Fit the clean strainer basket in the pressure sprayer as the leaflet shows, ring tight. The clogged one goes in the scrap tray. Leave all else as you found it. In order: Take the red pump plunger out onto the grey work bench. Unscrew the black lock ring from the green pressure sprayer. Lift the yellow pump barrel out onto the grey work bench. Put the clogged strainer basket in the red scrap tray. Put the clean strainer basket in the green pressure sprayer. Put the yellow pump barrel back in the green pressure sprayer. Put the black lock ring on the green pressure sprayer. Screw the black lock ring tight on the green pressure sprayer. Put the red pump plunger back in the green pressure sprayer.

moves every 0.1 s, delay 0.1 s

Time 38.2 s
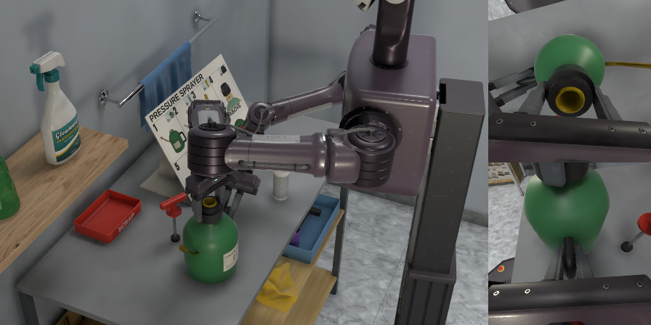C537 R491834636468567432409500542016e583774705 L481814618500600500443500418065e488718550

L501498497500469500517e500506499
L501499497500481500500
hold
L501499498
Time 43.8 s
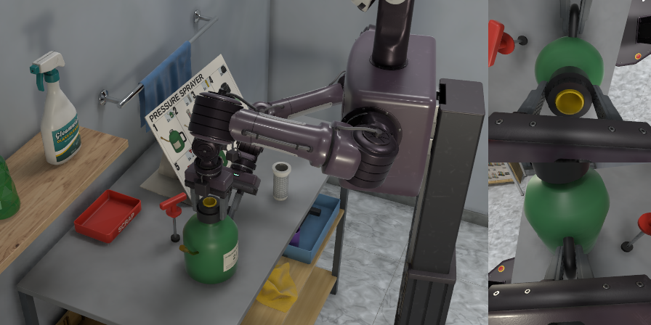C537 R491834636468567432409500543016e583774705 L482814617500600500597500474066e490703555

L501499499500449501500
L500499499500449500500
L500499499500449500500
L500499499500449501500
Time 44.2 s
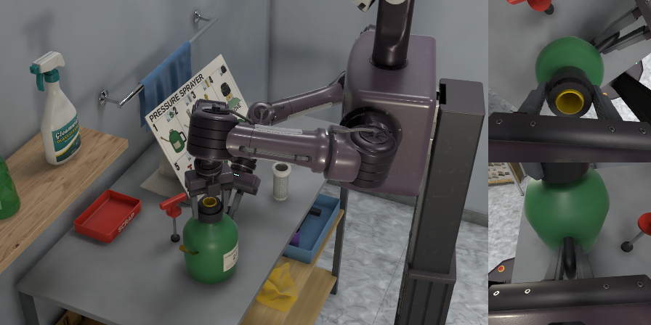C537 R491834636468567432409500542016e583774705 L482813617500600500587500550066e488710551

L500499499500449500500
Re496500499 L500499498500449500500e499511498
L500499498500449500500
Re497500500 L500499498500449500500e500502502
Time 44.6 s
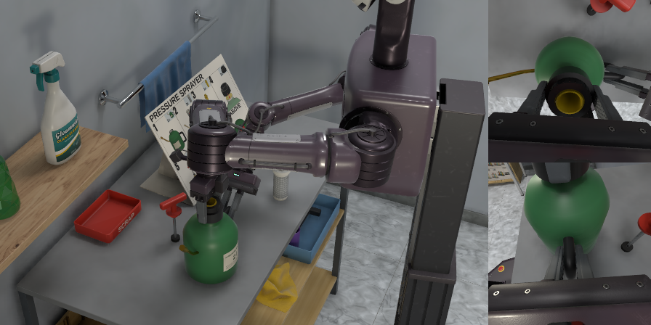C537 R491834636468567432409500543016e583774705 L482813617500600500527500596066e488716549

Re496500500 L500500498500449500500e500499503
Re498500500 L500500498500449500500e500499503
Re499500500 L500500498500449500500e500501502
Re498500500 L500500498500449500500e500499503
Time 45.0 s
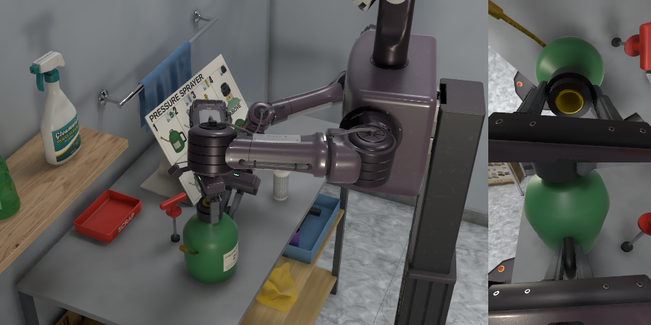C537 R491834636468567432409500543016e583774705 L482813617500600500451500587066e488715549

L500500498500448500500
Re499500500 L500500498500449500500e500501502
L500500498500449500500e500499502
L500500498500449500500e500499501
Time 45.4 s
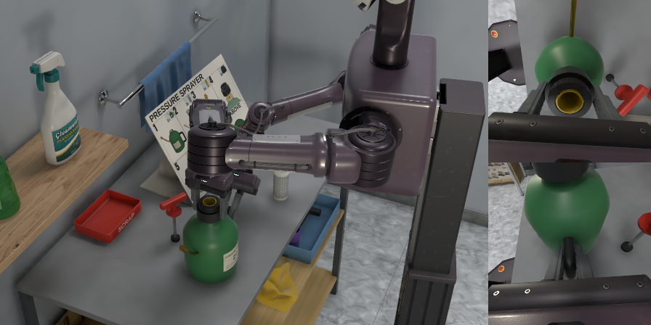C537 R491834636468567432409500543016e583774705 L482813617500600500404500528066e488715549

L500500498500449500500e499501500
L501500498500449500500e500500501
L501500498500449500500e500501501
L501500498500450500500e500498502
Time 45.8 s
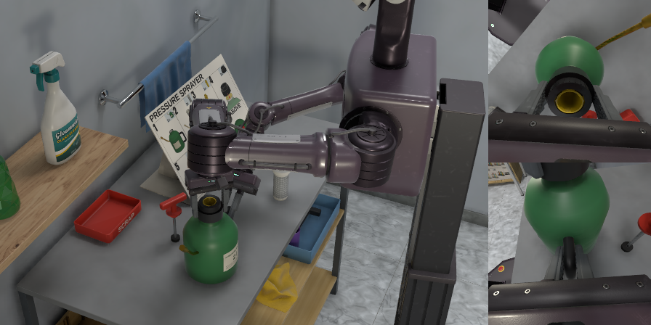C537 R491834636468567432409500543016e583774705 L482813617500600500412500452066e488716549

L501500498500452500500
L501500498500458500516e499505499
L501500498500475500500
hold
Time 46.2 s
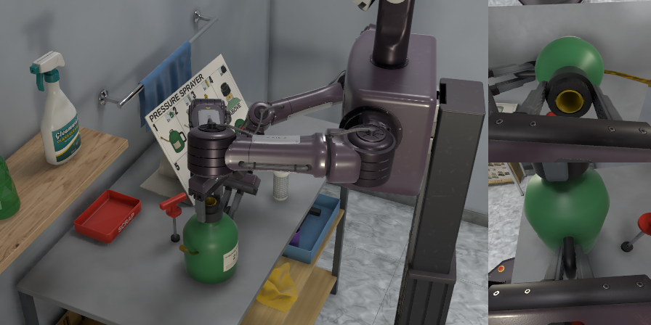C537 R491834636468567432409500543016e583774705 L482813617500600499453500412073e488716549

hold
L502499499501504500500
L502499499500523500500
L501499499500544500500
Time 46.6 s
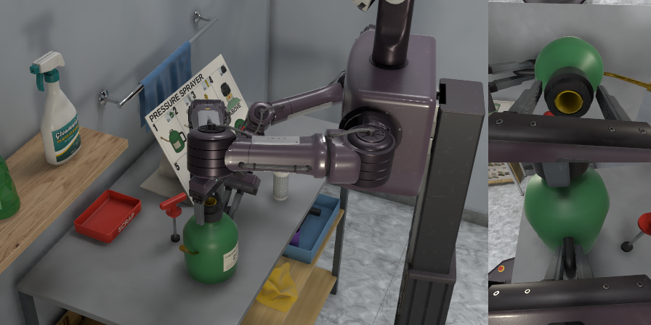C537 R491834636468567432409500543016e583774705 L482813617500600500441500419082e488716549

L501499499500552500500e501485507
L501499499500553500500
L501499499500554500500
L501499499500554500500e502485507
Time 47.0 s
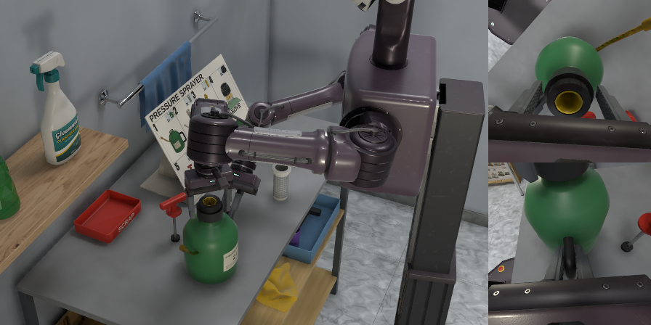C537 R491834636468567432409500543016e583774705 L482813617500600500401500488082e489709552

L501499498500554500500
L501499498500554500500
L501500499500553500500e504484510
L501500499500553500500
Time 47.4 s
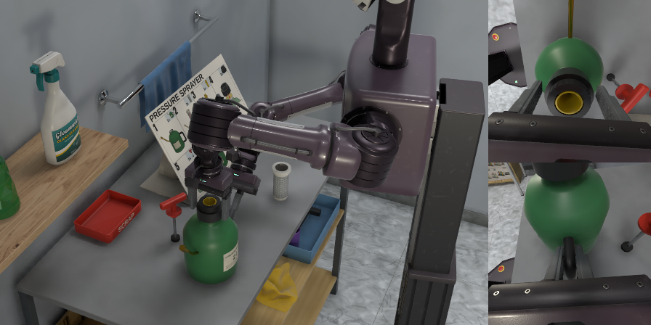C537 R491834636468567432409500543016e583774705 L482813617500600499424500565082e490702555

L501499499500554500500
L501499499501554500500
L501499499501553500500e503492505
L501499498500553500500e500500501
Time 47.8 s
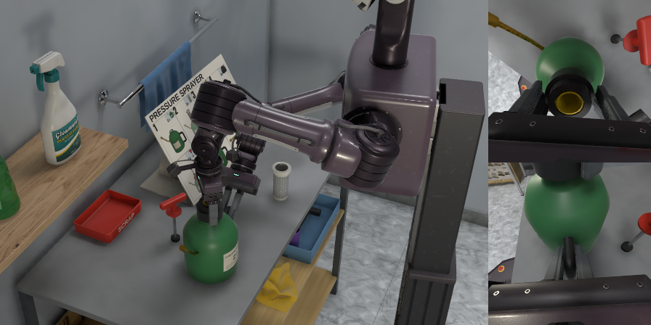C537 R491834636468567432409500543016e583774705 L482813617500600500497500600082e492697558

L501499498500554500500e499504499
L501499499500554500500e500501501
L501499499500554500500e500501501
L501499499500553500500e499502500
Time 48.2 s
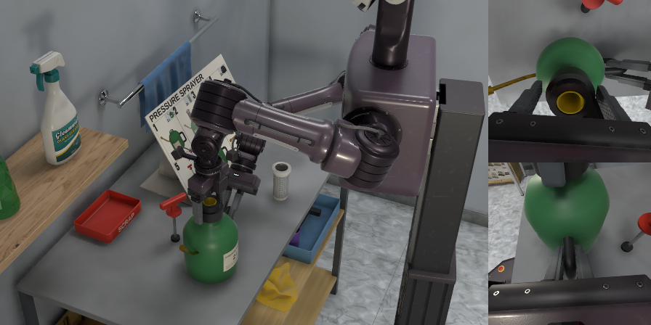C537 R491834636468567432409500543016e583774705 L482813617500600500572500569082e492697558

L501500499500553500500e500500501
L501500499501554500500e500500501
L501499499500554500500e499503499
L501499498500554500500e499503499
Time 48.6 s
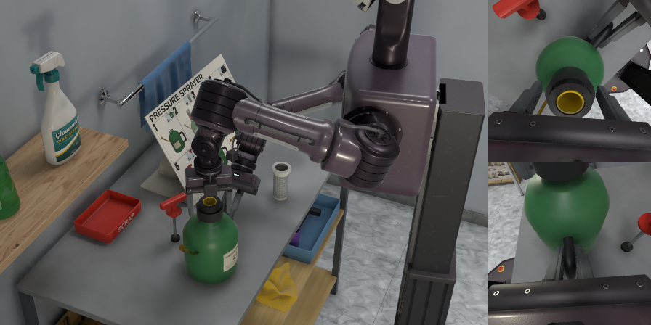C537 R491834636468567432409500543016e583774705 L482813617500600500600500494082e492697558

L501499498500554500500e500501501
L501499499500553500500e500500501
L501499499500553500500e501498503
L501500499500554500500
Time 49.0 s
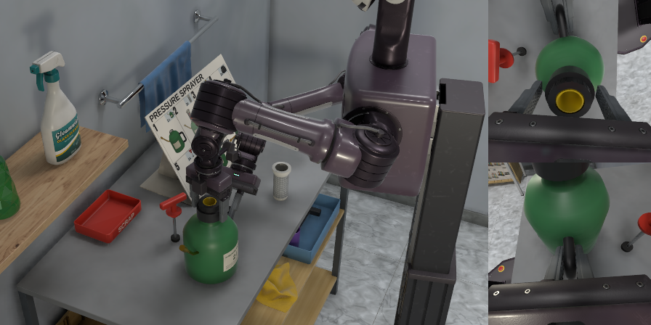C537 R491834636468567432409500543016e583774705 L482813617500600500563500422082e492697558

L502500499500554500500
L501499499500550500500
L501499499500531500500
L501499499
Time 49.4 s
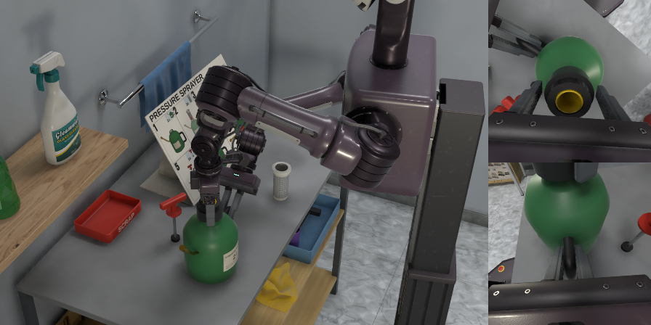C537 R491834636468567432409500543016e583774705 L482813617500600500500500400082e495691563

hold
hold
L501499499501500500460
L501499499501500500460
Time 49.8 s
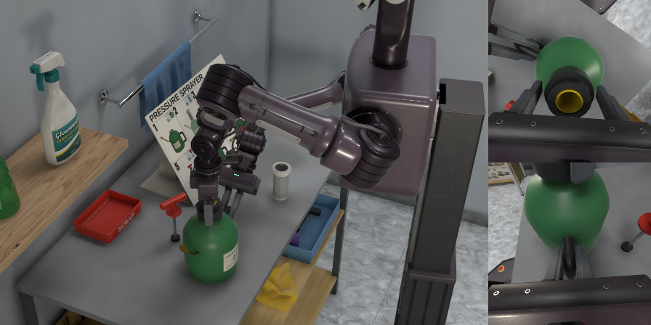C537 R491834636468567432409500543016e583774705 L482813617500600500499500400082e495691563

L501499498500500500460
hold
hold
L501500499500500500460
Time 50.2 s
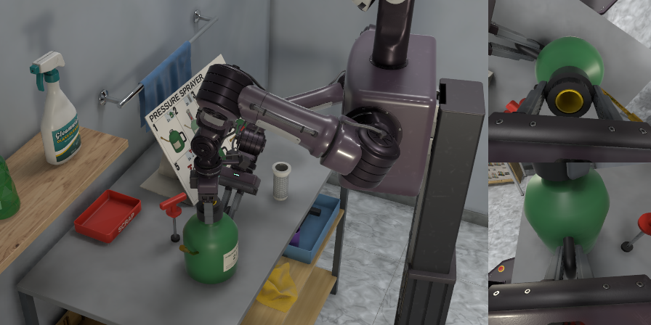C537 R491834636468567432409500543016e583774705 L482813617500600500499500400066e495691563

L501499498500500500490
L501499498500500500490
L501499498500492500490
L501499498500477500500
L501499498500464500500
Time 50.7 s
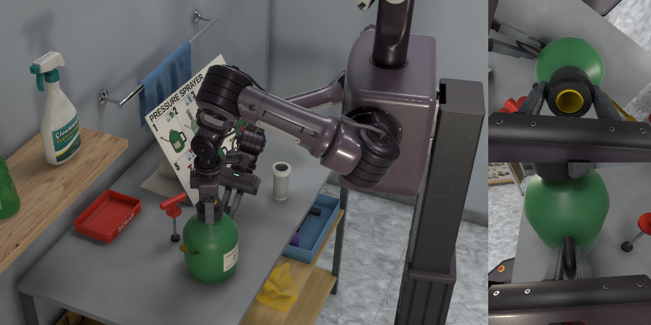C537 R491834636468567432409500543016e583774705 L482813617500600500514500401066e494693561

L501499498500454500500
L501499499500449500500
L501499499500448500500
L501499499500448500500
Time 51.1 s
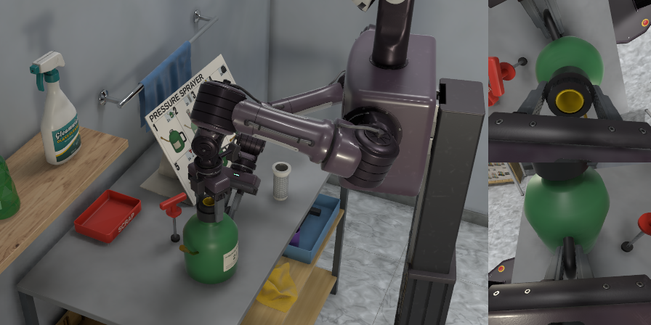C537 R491834636468567432409500543016e583774705 L482813617500600500577500437066e491699557

L501499499500448500500
L501499499500448500500
L501499499500448500500
L500499499500448500500e498512497
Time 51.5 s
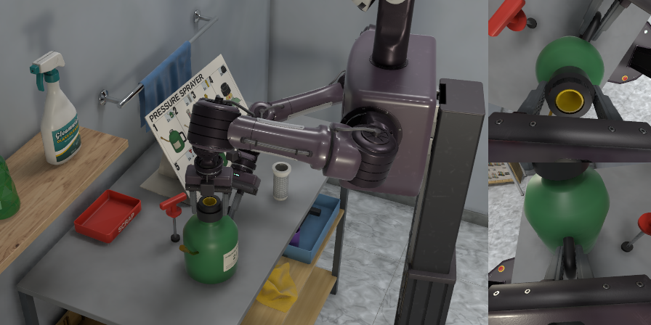C537 R491834636468567432409500543016e583774705 L482813617500600500599500511066e489706552

L500499499500447500500
L500499499500447500500
L500499499500448500500
L500499499500448500500
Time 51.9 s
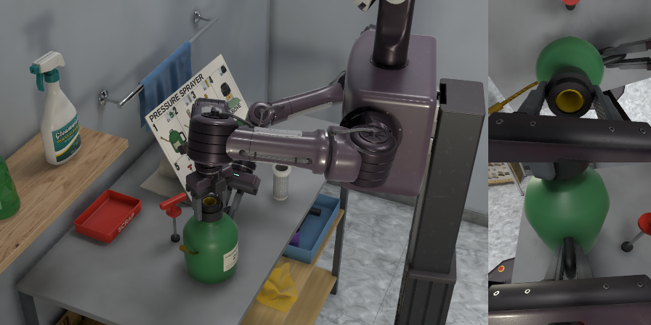C537 R491834636468567432410500543016e583774705 L482813617500600500561500579066e488712550

L500499499500448500500
L500499498500448500500e500502500
L500499498500447500500
Re497501499 L500499498500447500500e500498502
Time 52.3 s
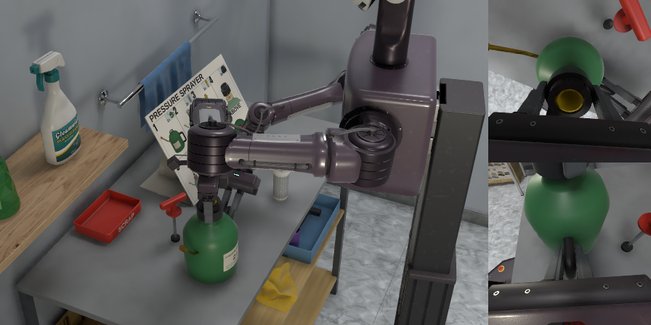C537 R491834636468566432409500543016e583774705 L482812617500600500486500599066e488716549

L500499498500448500500e500497502
L500499498500448500500e500499501
L500499498500448500500e500500501
L500499498500448500500e500499501
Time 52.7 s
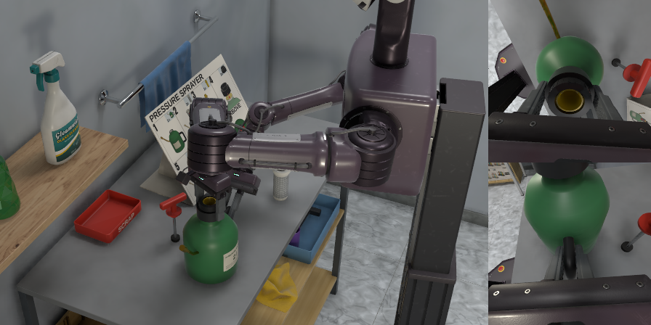C537 R491834636468566432409500543016e583774705 L482812617500600500420500560066e488715549

L500499497500448500500e500500500
L500499497500448500500e500499500
L500499497500447500500e500502500
L500499497500447500500e500498501
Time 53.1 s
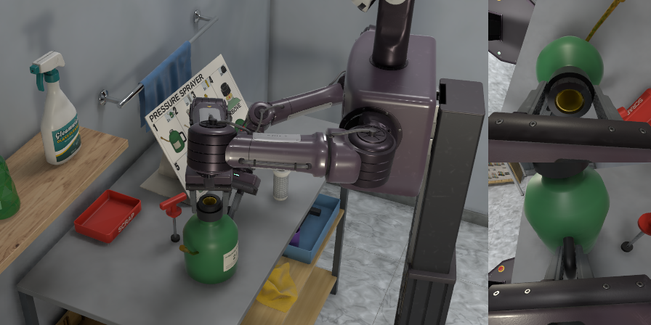C537 R491834636468566432409500542016e583774705 L482812617500600500401500484066e488715549

L501499497500448500500e500498501
L501499498500450500500e500499501
L501499498500453500500
L501498498500466500500e500503500
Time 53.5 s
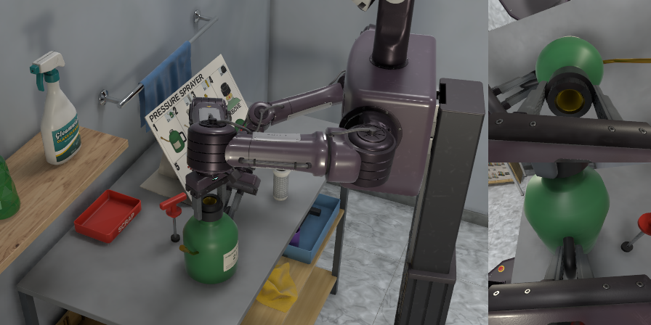C537 R491834636468566432409500542016e583774705 L482812617500600500440500420066e488715549

L501496498500485500500
L501496498
L501497498500500500500
hold
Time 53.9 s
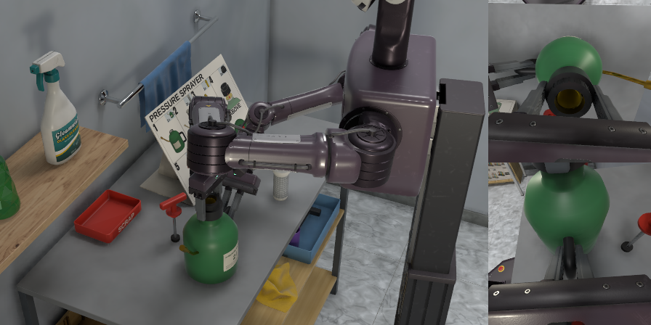C537 R491834636468566432409500542016e583774705 L482811617500600500451500413066e488714549

hold
hold
R502499499500500500528
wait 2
R501499499
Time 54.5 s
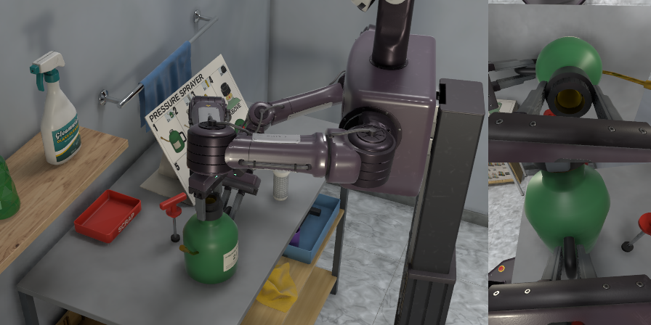C537 R491834636468566432409500542036e583774705 L482811617500600500451500413066e488714549

hold
L501500499
R502495504 L501496499
R507486513 L501489499
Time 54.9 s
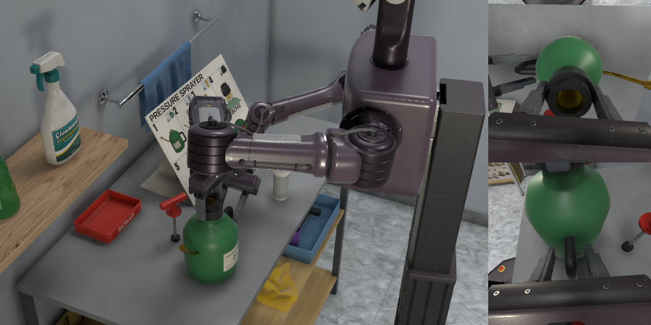C537 R491834637468566432409500542044e584774706 L482810617500600500451500413066e488714549

R510479519501500499500 L501479499e501486499
R512477519502501499500 L502472499e502476499
R508475511503503497522 L500470495500500501500e503475495
R502471498506506494500 L497474487501500503500
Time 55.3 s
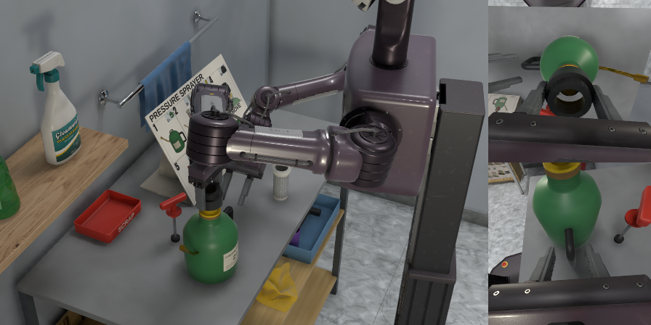C537 R495824645468569435411501545044e588768712 L482800617499600500451500413066e489705547

R495468486509508491500 L491481475503500505500
R492468478511510490500 L485489460505500507500
R491470473511511490500e449500491 L482495451505500509500
R490472472511512490500e438491490 L482499449505500510500
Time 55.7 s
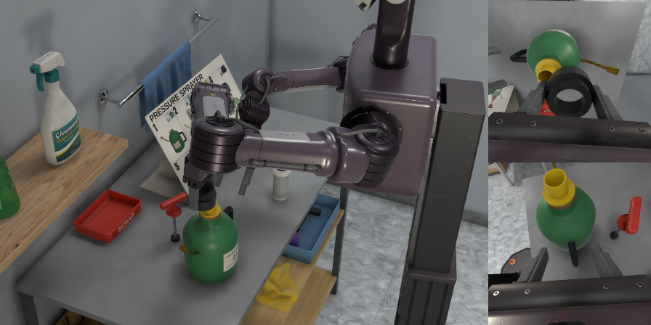C537 R492810636471582451419506558066e572768710 L476794601489599506451500413066e492702527

R491476475511512492500e435484487 L484500456504500509500
R492481478510511494500e439476488 L488501465503500507500
R492483479508510494500e439461490 L490500470503500506500
R490487479508509495500e441453487 L491499473502500505500
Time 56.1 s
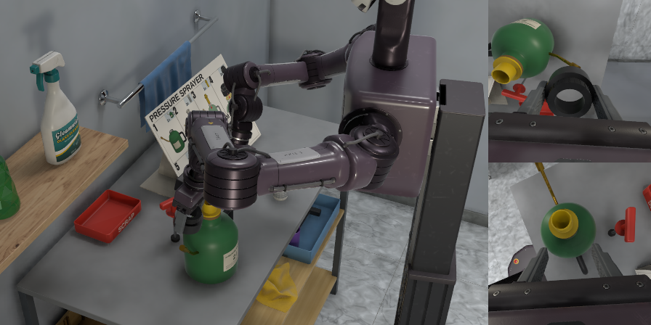C537 R488801626473591469430504571066e545757706 L469794584477597512451500413066e500704507

R489491477508508496500e447454479 L493498477502500504500
R490502481506507497500e463467479 L496498485
R493514488504505498500e480483485 L499499494
R495518495e491492492
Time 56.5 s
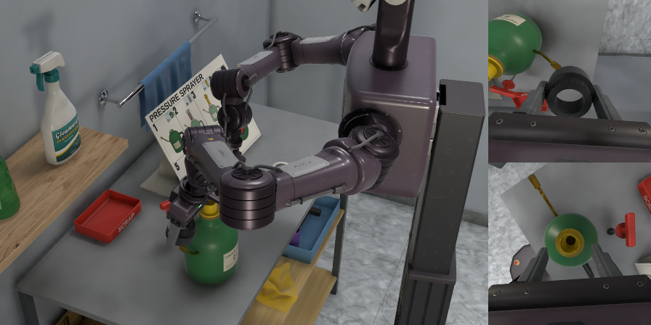C537 R483803617475595481438500579066e528742698 L466794577474596514451500413066e505705500

R496516498e495493497
R498511499e497495499
hold
hold
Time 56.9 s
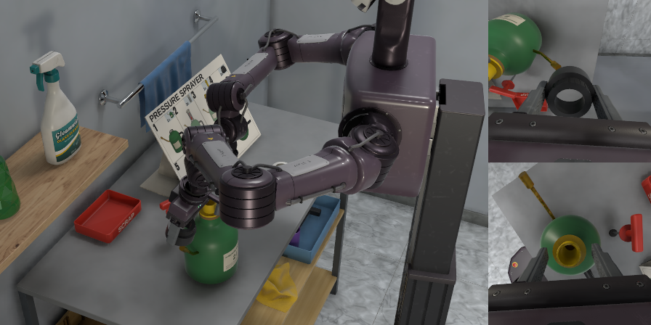C537 R481808617475595481438500579066e527740697 L466794577474596514451499413066e505705500

hold
hold
hold
R502500502 L501499502
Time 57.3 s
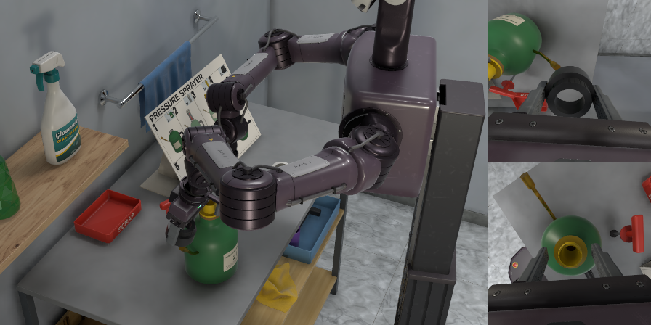C537 R481808616475595481438500579066e527740697 L466794577474596514451499413066e505705500

R502500503 L501499503
hold
R502499501
hold
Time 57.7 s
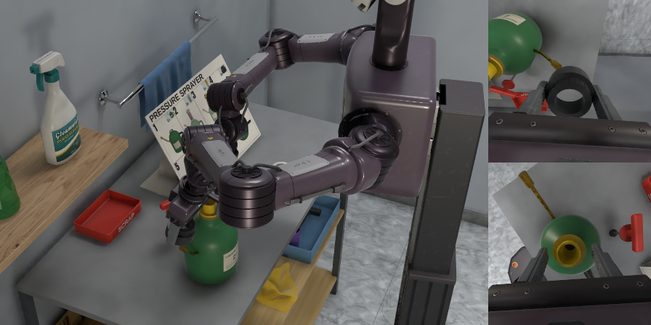C537 R482808617475595481438500579066e527740698 L466794578474596514451499413066e505705501

hold
R501499501500500500460
R501499501500500500460
R501499501500500500460
hold
R501500500500500500460
R502500500500500500460
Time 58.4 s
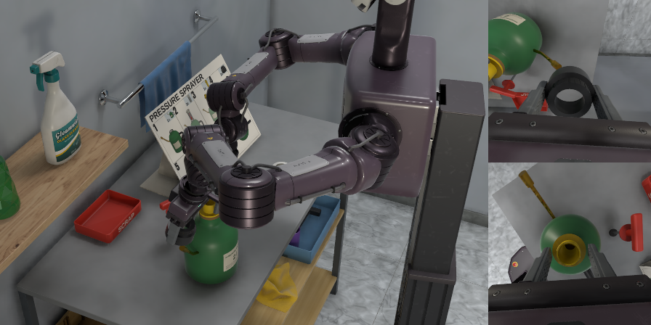C537 R482808617475595481438500579041e527740698 L466794578474596514451499413066e505705501

R502499500500500500466
hold
R501498501
R501491501e497489501
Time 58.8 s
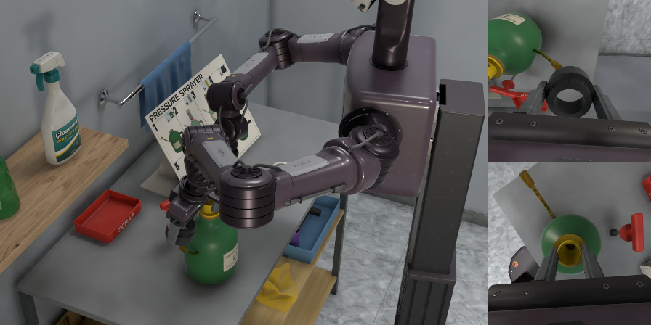C537 R482808617476595481438500579034e527740698 L466794578474596514451499413066e505705501

R501481501e494477502
R501468500e491463502
R502459500e491454500
R501454501e494447500
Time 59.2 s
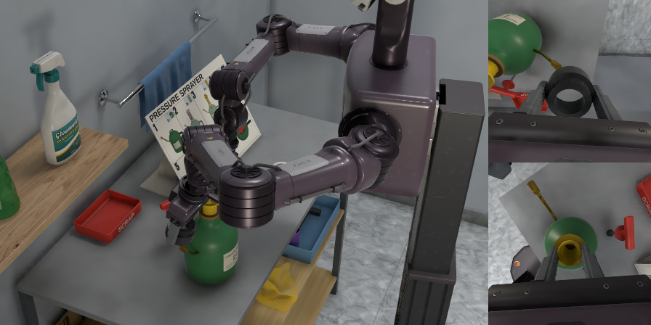C537 R482795617475595481438500579034e524725699 L466794578474596514451499413066e505705501

R501454502e499445499
R501459506500502500500e505454503
R501470514500504500500e510463506
R499487526500506500500e515476513
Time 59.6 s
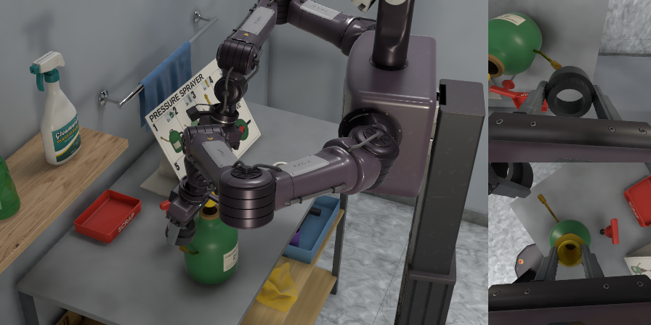C537 R481778620475595482441500581034e526704700 L466794577474596514451500413066e505705501

R498503536500506500500
R497518542500507499500
R497529543500509499500
R497536541500509500500
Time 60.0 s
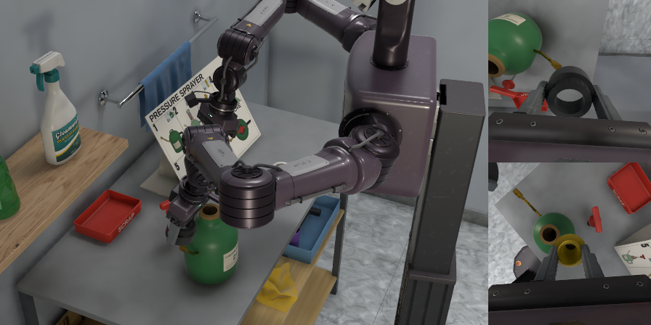C537 R480785637474595485451501587034e535706710 L466794578474596514451499413066e505705501

R498539538500509501500
R499541535500510501500
R499542533501510501500
R498544530500509500500
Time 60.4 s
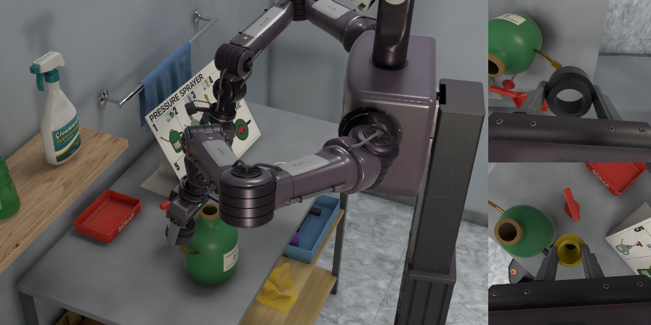C537 R479803653471595489464500593034e542715717 L466794578474596514451499413066e505705501

R498546526500508500500
R499546520500508501500 L501499500
R500544514500507501500
R500536508500504501500
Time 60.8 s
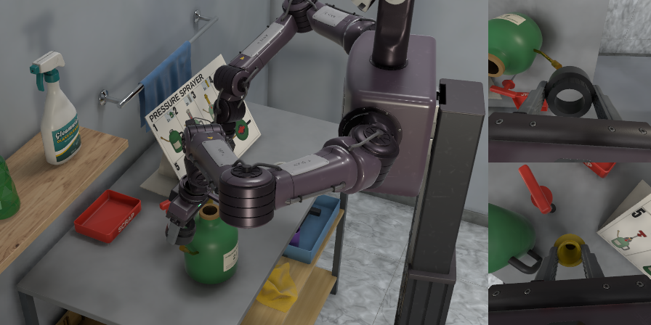C537 R477824663470595492475500597034e544725718 L466794578474596514451499413066e505705501

R501527502500502501500
R501518499
R501511499
R501505500
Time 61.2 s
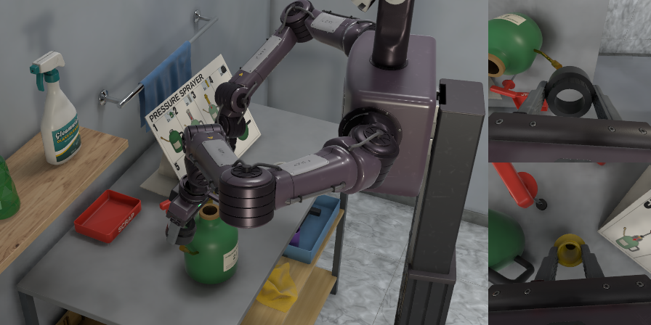C537 R477834663470595493477500597034e543730717 L466794578474596514451499413066e505705501

hold
hold
R501500500500500500525
hold
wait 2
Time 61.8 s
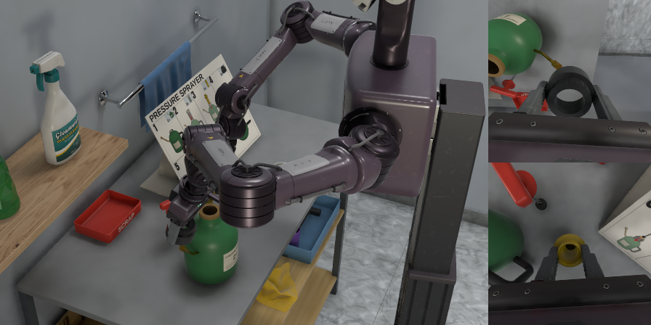C537 R477834663469595493477500597034e543730717 L466794578474596514451499413066e505705501

hold
hold
R502496500
R506486501
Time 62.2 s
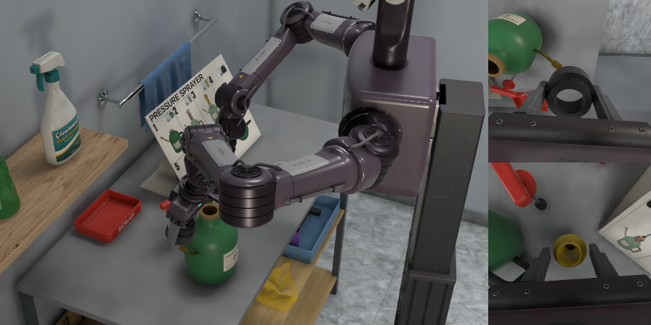C537 R477834663469595493477500597059e543730717 L466794578474596514451499413066e505705501

R509474500
R513462495499497502500
R516456487498494504525
R517458476497493505500e510483508
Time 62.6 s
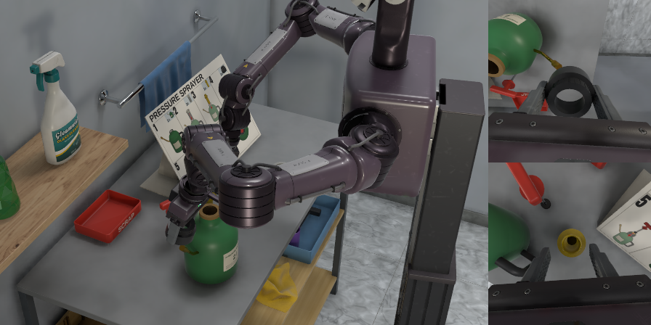C537 R482821662467594491474500597059e549724722 L466794578474596514451499413066e505705501

R515462467497492506500
R512468459497492506500
R510475454497492506500
R508483450497492507500
